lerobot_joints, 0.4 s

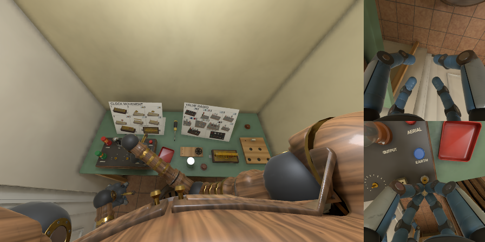R joints -91 15 42 102 -11 -113 -154, 379 192 153, 0 0 -100, -94 -34 0, 9, tips 0 -14 178, 15 0 179, 0 15 178, -14 0 179. L joints 4 -47 15 129 4 -72 28, 213 392 34, 15 16 -98, -72 -66 -22, 59, tips 0 40 179, 39 0 179, 0 -39 179, -39 0 179. Torso joints 559. Base. Camera 100 -10 991, 53 -10 -84, -19 -98 0
{"right_j1.pos": -90.6, "right_j2.pos": 14.7, "right_j3.pos": 41.9, "right_j4.pos": 102.4, "right_j5.pos": -10.6, "right_j6.pos": -112.9, "right_j7.pos": -154.5, "right_grip.pos": 5, "right_thumb_x.pos": 0.0, "right_thumb_y.pos": -14.1, "right_thumb_z.pos": 178.0, "right_index_x.pos": 14.7, "right_index_y.pos": -0.3, "right_index_z.pos": 178.5, "right_middle_x.pos": 0.4, "right_middle_y.pos": 14.9, "right_middle_z.pos": 178.3, "right_ring_x.pos": -14.0, "right_ring_y.pos": -0.3, "right_ring_z.pos": 178.6, "left_j1.pos": 4.4, "left_j2.pos": -46.6, "left_j3.pos": 14.5, "left_j4.pos": 128.7, "left_j5.pos": 3.8, "left_j6.pos": -72.5, "left_j7.pos": 28.2, "left_grip.pos": 30, "left_thumb_x.pos": 0.0, "left_thumb_y.pos": 39.8, "left_thumb_z.pos": 179.0, "left_index_x.pos": 39.3, "left_index_y.pos": 0.0, "left_index_z.pos": 178.7, "left_middle_x.pos": 0.0, "left_middle_y.pos": -39.3, "left_middle_z.pos": 179.0, "left_ring_x.pos": -39.3, "left_ring_y.pos": 0.0, "left_ring_z.pos": 179.0, "t1.pos": 559.4, "forward.pos": 0.0, "left.pos": 0.0, "turn_left.pos": 0.0}

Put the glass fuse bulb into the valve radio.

{"right_j1.pos": -90.6, "right_j2.pos": 14.4, "right_j3.pos": 41.9, "right_j4.pos": 102.6, "right_j5.pos": -10.4, "right_j6.pos": -112.9, "right_j7.pos": -154.5, "right_grip.pos": 0, "right_thumb_x.pos": 0.0, "right_thumb_y.pos": 0.2, "right_thumb_z.pos": 169.5, "right_index_x.pos": -8.9, "right_index_y.pos": -0.2, "right_index_z.pos": 163.9, "right_middle_x.pos": -0.5, "right_middle_y.pos": -6.9, "right_middle_z.pos": 164.4, "right_ring_x.pos": 9.2, "right_ring_y.pos": -0.1, "right_ring_z.pos": 164.0, "left_j1.pos": 4.4, "left_j2.pos": -46.6, "left_j3.pos": 14.5, "left_j4.pos": 128.7, "left_j5.pos": 3.8, "left_j6.pos": -72.5, "left_j7.pos": 28.2, "left_grip.pos": 31, "left_thumb_x.pos": 0.0, "left_thumb_y.pos": 39.9, "left_thumb_z.pos": 179.0, "left_index_x.pos": 39.7, "left_index_y.pos": 0.0, "left_index_z.pos": 179.2, "left_middle_x.pos": 0.0, "left_middle_y.pos": -39.6, "left_middle_z.pos": 179.1, "left_ring_x.pos": -39.7, "left_ring_y.pos": 0.0, "left_ring_z.pos": 179.1, "t1.pos": 559.4, "forward.pos": -0.1, "left.pos": -0.1, "turn_left.pos": 0.0}
